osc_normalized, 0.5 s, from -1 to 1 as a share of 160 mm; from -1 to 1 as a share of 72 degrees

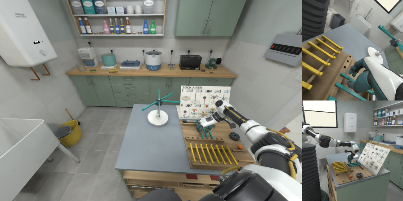R 311 -574 64, -4 3 -100, 48 88 1, 16, tips 15 31 125, 24 63 126, 7 62 126, -10 40 66, -21 39 60. Base. Camera 68 -45 692, 72 -34 -60, -43 -90 0

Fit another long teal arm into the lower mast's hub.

[0.000, 0.003, -0.092, 0.000, 0.000, 0.000, 0.65, 0.000, 0.000, 0.000, 0.000, 0.000, 0.000, 0.000, 0.000, 0.000, 0.000, 0.000, 0.000, 0.000, 0.000, 0.000, 0.000, 0.000, 0.000]
